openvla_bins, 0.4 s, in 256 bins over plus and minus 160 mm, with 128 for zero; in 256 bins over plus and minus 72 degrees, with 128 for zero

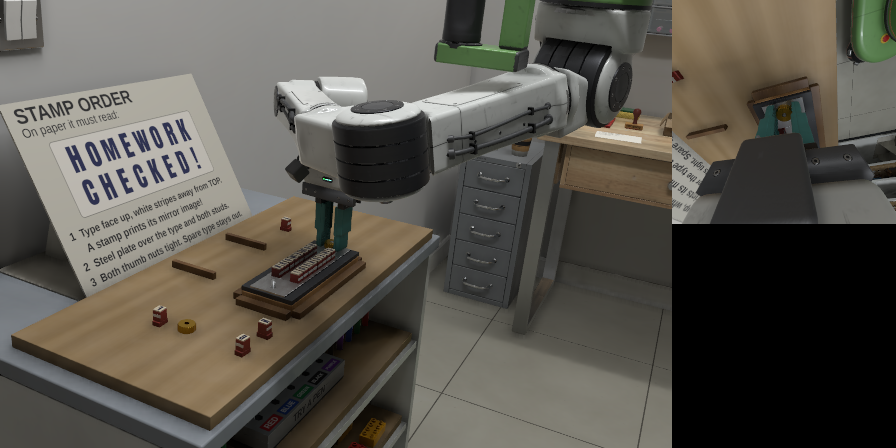R -6 25 1133, -6 93 35, 84 24 -48, 22. Base. Camera 487, 7 -93 -35

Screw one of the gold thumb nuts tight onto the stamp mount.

128 128 128 122 206 158 34 128 128 128
